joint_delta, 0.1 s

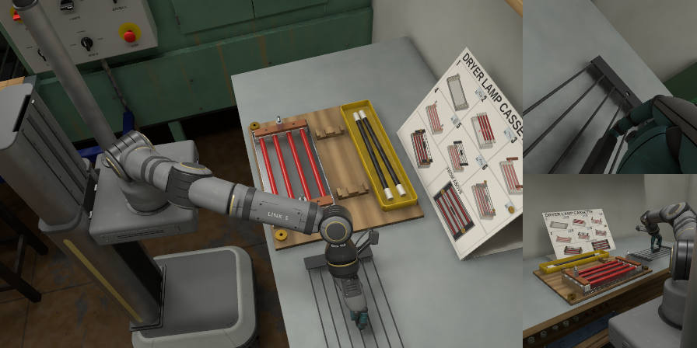R joints 53 68 49 47 -82 67 77, 540 -409 46, 0 0 -100, 8 -100 0, 37, tips 13 5 105, 13 72 105, 5 37 53. Torso joints 521. Base. Camera 438 -778 1009, -6 63 -78, 99 -8 -13

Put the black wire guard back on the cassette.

R500490503497506508492485t501513499i500488499m500500499 B500500500
